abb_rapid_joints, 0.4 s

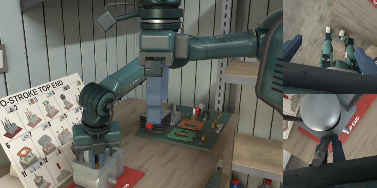R joints 85 -1 -103 61 -103 88 131, 537 -14 120, 14 -30 -94, -91 -41 0, 11. L joints 137 46 -115 119 122 -86 64, 357 179 359, 0 0 -100, 0 -100 0, 110. Torso joints 482. Base. Camera 307 642 516, 16 -94 -29, -99 -17 0
T_ROB_R: MoveAbsJ [85.2,-1.5,-103.4,61.3,-103.2,88.5,130.8], vmax, fine, tool0;
T_ROB_R: g_MoveTo 11.1;
T_ROB_L: MoveAbsJ [137.0,46.5,-114.7,118.8,122.5,-85.9,64.2], vmax, fine, tool0;
T_ROB_L: g_MoveTo 110.0;
Set_torso [482.4];
Set_base [0.0,0.0,0.0];

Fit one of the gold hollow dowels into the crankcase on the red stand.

T_ROB_R: MoveAbsJ [85.1,-1.4,-103.2,60.9,-102.8,88.5,130.2], vmax, fine, tool0;
T_ROB_R: g_MoveTo 26.5;
Set_base [-0.1,-0.1,0.0];
